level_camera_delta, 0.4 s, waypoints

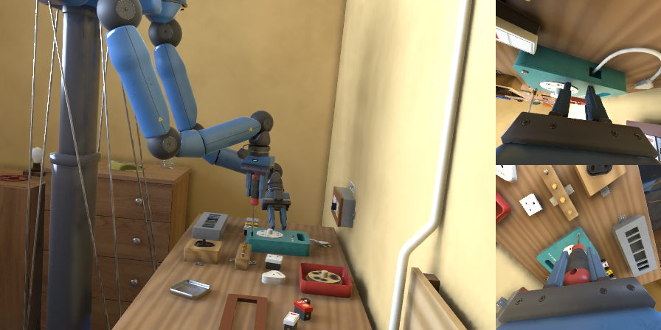R 51 303 1576, 1 100 1, -91 1 42, 33. L 142 429 1691, 12 70 -70, 99 0 17, 29. Base. Camera 489, 1 14 99, 100 -9 0

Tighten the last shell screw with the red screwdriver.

R501501500500606501467 L500502500500500500501 B500500500
